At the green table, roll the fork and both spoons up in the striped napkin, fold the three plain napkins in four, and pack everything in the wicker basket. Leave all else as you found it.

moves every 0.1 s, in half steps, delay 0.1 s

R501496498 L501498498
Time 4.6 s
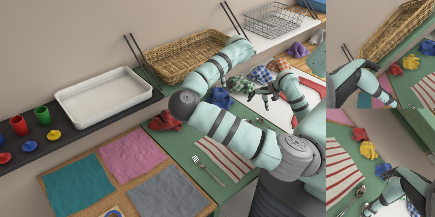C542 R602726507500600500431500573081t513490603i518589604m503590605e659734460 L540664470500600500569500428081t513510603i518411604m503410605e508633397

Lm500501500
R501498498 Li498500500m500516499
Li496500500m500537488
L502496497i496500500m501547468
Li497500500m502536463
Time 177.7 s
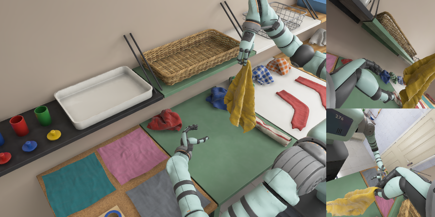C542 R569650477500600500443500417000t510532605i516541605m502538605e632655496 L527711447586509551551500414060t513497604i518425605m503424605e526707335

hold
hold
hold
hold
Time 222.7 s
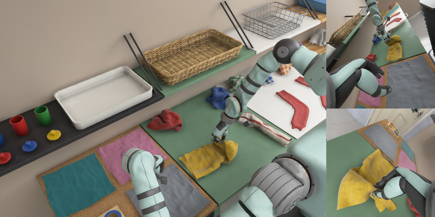C542 R553746467516598512411520459000t512529606i520538604m503543606e604636472 L484709395500600500467500406032t513483605i518438605m503438605e505702319

R529498518 B500516500
R529498518 B500516500
R527496517 B500516500
R525496517 B500515500
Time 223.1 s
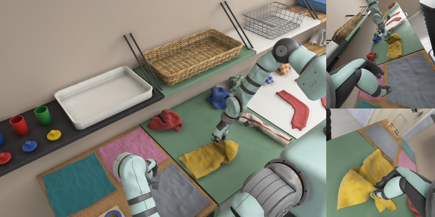C542 R554746467516598512411520459000t512529606i520538604m503543606e604635472 L479709391500600500467500406032t513483605i518438605m503438605e499702315

R526498515 B500514500
R526498515 B500513500
R523498516 B500513500
R520498514 B500512500
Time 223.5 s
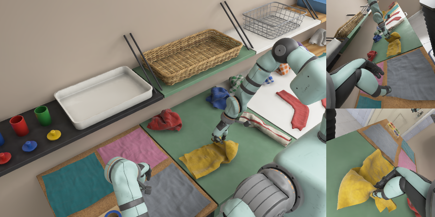C542 R554746467516598512411520459000t512529606i520538604m503543606e603635471 L473709387500600500467500406032t513483605i518438605m503438605e492702311

R519496511 B500511500
R517496510 B500509500
R517498510 B500508500
R515498510 B500507500
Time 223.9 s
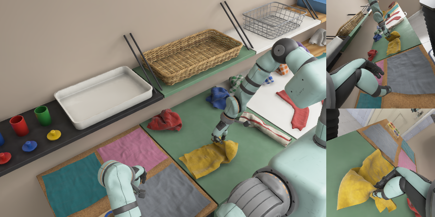C542 R553746467516598512411520459000t512529606i520538604m503543606e602635471 L470709384500600500467500406032t513483605i518438605m503438605e490702309

R513498506 B500506500
R509498504 B500505500
R507496503 B500504500
R505496503
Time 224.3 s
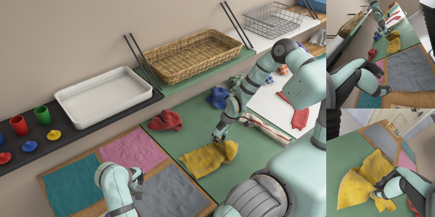C542 R553746467516598512411520459000t512529606i520538604m503543606e602635470 L467709383500600500467500406032t513483605i518438605m503438605e487702307

hold
R504498500
R504498500
hold
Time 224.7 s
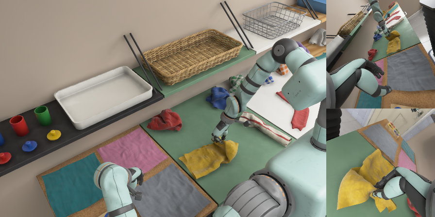C542 R554746467516598512411520459000t512529606i520538604m503543606e602635470 L468709383500600500467500406032t513483605i518438605m503438605e487702307

hold
hold
hold
Re510506507
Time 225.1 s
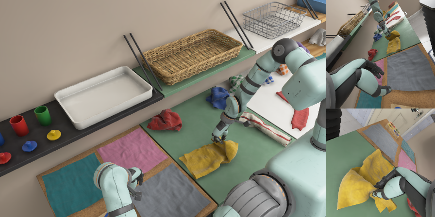C542 R553746467516598512411520459000t512529606i520538604m503543606e602635470 L467709383500600500467500406032t513483605i518438605m503438605e487702307

Re514512511
Re514514511
hold
Re517510510
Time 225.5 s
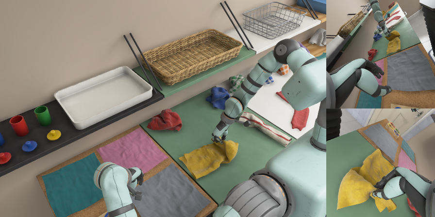C542 R554746467516598512411520459000t512529606i520538604m503543606e605636472 L468709383500600500467500406032t513483605i518438605m503438605e487702307

Re522518515
Re520520514
Re528520516
Re533528518
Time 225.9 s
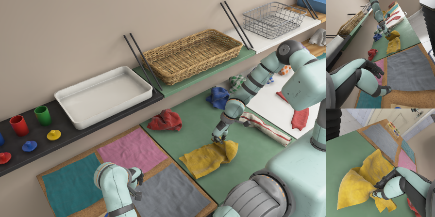C542 R553746467517598512411520459000t512529606i520538604m503543606e610640475 L467709383500600500467500406032t513483605i518438605m503438605e487702307

Re541540522
R504498497e549552523
Re556562522
Re556572518
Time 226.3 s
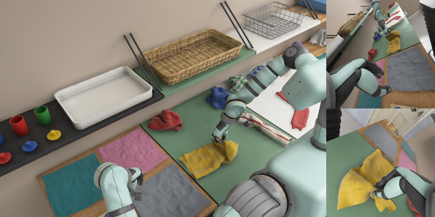C542 R554746467517598512411520459000t512529606i520538604m503543606e621650480 L467709383500600500467500406032t513483605i518438605m503438605e487702307

Re557578512
Re547576505
R500494500e522546500
R496492498504500497500e496512498
